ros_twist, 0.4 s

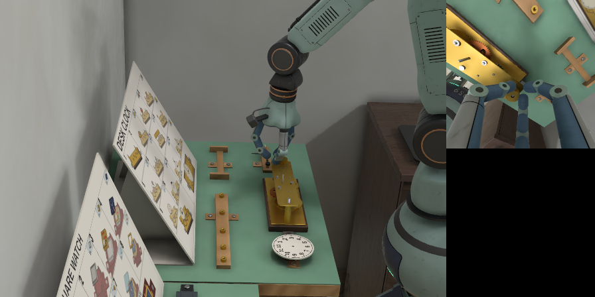R 300 -119 882, 5 -2 -100, 21 -98 3, 16, tips 0 -18 144, 13 7 143, -11 12 142. Base. Camera 469 1387 1687, -3 -89 -46, -100 1 4

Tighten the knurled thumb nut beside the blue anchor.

twist: {linear: {x: 0.000, y: 0.000, z: 0.000}, angular: {x: 0.00, y: 0.00, z: 0.00}}
gripper: {position: 0.038}
thumb: {thumb_x: 0.000, thumb_y: 0.000, thumb_z: 0.000}
index: {index_x: 0.000, index_y: 0.000, index_z: 0.000}
middle: {middle_x: -0.012, middle_y: 0.000, middle_z: 0.001}
cmd_vel: {linear: {x: -0.001, y: -0.001}, angular: {z: 0.001}}
